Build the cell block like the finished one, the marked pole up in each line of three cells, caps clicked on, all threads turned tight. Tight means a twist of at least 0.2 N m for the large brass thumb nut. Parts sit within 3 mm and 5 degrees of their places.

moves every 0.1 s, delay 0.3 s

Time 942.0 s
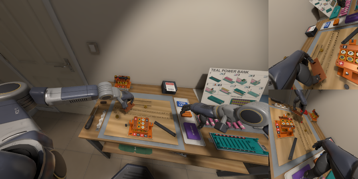C543 R575612310500600500449499586086t515496624i524597625m506597625r490541566l478539559e625555219 L490622339501600502433502425029t515483624i515424625m506456563r490458557l478459552e396558302

L530498461502472499500e569513537
L525502465502476500500e572505530
L518508474501482500500e558506518
L510511484500489500500
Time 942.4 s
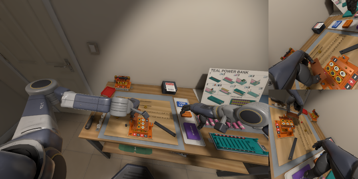C543 R575612310500600500449499586086t515496624i524597625m506597625r490541566l478539559e625555219 L503620322501600504468504405029t515483624i515424625m506455562r490458556l478458551e418564317

L503512493
L499510498
hold
hold
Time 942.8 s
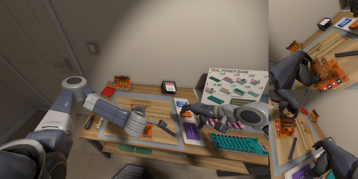C543 R575612310500600501449499586086t515496624i524597625m506597625r490541566l478539559e624555219 L508625315501600505486505401029t515483624i515424625m506455562r490458556l478458551e434567322

hold
L499502500498499500500
L499504501497499500500
L498505501497499499500
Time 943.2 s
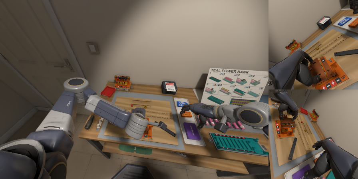C543 R575612310500600500449499586086t515496624i524597625m506597625r490541566l478539559e625555219 L508626315501600505486505401029t515483624i515424625m506455562r490458556l478458551e435568321

L498504500497499499500
L499503500
L499503499
L499504499
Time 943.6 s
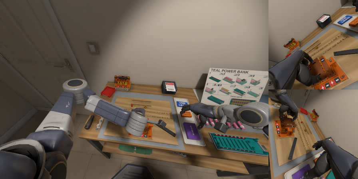C543 R575612310500600500449499586086t515496624i524597625m506597625r490541566l478539559e625555219 L508628315501600500488500401029t515483624i515424625m506455562r490458556l478458551e433570321

L499504499
L499502500499500500500
L499501500497500500500
L498501500497498500500
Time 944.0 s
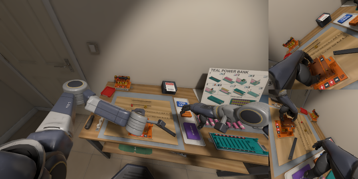C543 R575612310500600501449499586086t515496624i524597625m506597625r490541566l478539559e625555219 L508630315501600499488499401029t515483624i515424625m506455562r490458556l478458551e433571321

L498501499498497500500
L499502499499501501500e501498500
L500502500499506501500e496494500
L499502499499503500500
